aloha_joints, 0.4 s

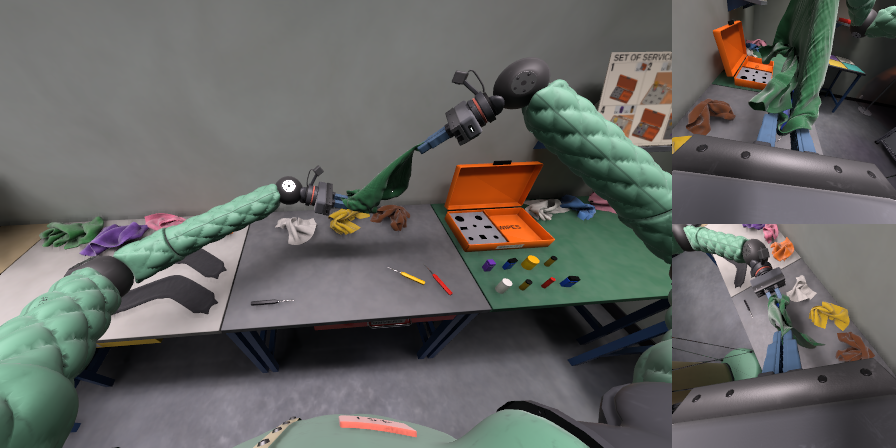R joints 52 64 -31 121 104 -76 -21, 673 -283 1318, 23 67 -71, 95 -32 0, 2. L joints 56 34 -68 105 118 -39 -57, 708 -114 1114, -9 -96 -25, -100 9 0, 18. Torso joints 818. Base. Head -5 44. Camera 146 -11 1581, 71 -6 -70, -9 -100 0
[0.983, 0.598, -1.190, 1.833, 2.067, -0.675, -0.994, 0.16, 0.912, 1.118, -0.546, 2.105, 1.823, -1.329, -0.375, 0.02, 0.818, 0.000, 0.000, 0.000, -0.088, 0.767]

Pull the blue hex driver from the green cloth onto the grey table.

[0.981, 0.597, -1.188, 1.833, 2.068, -0.675, -0.996, 0.08, 0.912, 1.120, -0.544, 2.106, 1.825, -1.328, -0.375, 0.03, 0.818, 0.000, 0.000, 0.000, -0.088, 0.767]
